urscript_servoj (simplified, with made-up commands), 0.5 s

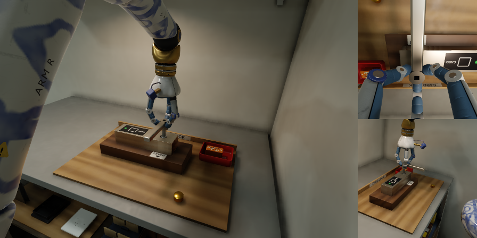R joints 10 30 5 82 -2 69 -57, 567 -51 150, -1 2 -100, 61 79 1, 20, tips 0 -19 146, 15 9 146, -15 9 146. Torso joints 454. Camera 56 -186 411, 89 15 -43, 19 -98 4
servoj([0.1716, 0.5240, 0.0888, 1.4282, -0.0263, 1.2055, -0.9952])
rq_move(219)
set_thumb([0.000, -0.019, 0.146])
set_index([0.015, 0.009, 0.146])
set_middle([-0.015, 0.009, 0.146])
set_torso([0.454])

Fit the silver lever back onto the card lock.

servoj([0.1709, 0.5300, 0.0887, 1.4394, -0.0273, 1.1889, -0.9942])
rq_move(245)
set_thumb([0.000, 0.003, 0.134])
set_index([-0.013, -0.007, 0.126])
set_middle([0.014, -0.009, 0.125])
